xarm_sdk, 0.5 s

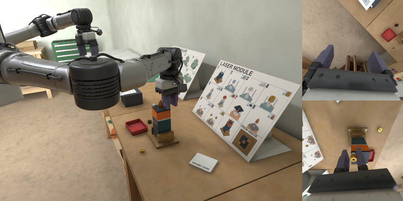R 435 -573 179, 0 0 -100, -94 34 0, 22. L 441 -80 330, 0 0 -100, 0 -100 0, 94. Base. Camera -128 -963 495, 69 60 -40, 63 -77 -6
right.set_servo_cartesian([434.9, -573.4, 179.0, -179.8, 0.0, -110.2])
right.set_gripper_position(199)
left.set_servo_cartesian([441.1, -80.5, 330.3, -180.0, 0.0, 0.0])
left.set_gripper_position(850)
base.move(0.0, 0.0, 0.0)

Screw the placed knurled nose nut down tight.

right.set_servo_cartesian([450.9, -569.8, 179.5, -179.8, 0.0, -42.6])
left.set_servo_cartesian([441.3, -80.4, 330.4, -180.0, 0.0, 0.0])
